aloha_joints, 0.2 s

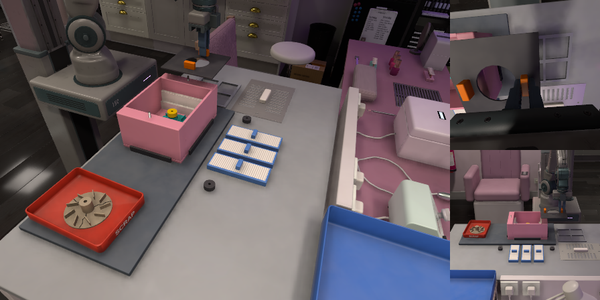R joints -38 8 -33 117 6 57 2, 451 49 1036, 0 1 -100, 0 100 1, 11. Torso joints 498. Base. Camera 803 -760 1399, -24 72 -65, 94 35 5
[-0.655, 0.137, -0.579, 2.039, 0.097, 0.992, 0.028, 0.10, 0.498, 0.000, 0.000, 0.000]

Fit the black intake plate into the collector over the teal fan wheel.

[-0.557, 0.127, -0.623, 2.053, 0.090, 0.990, -0.110, 0.00, 0.498, 0.000, 0.000, 0.000]
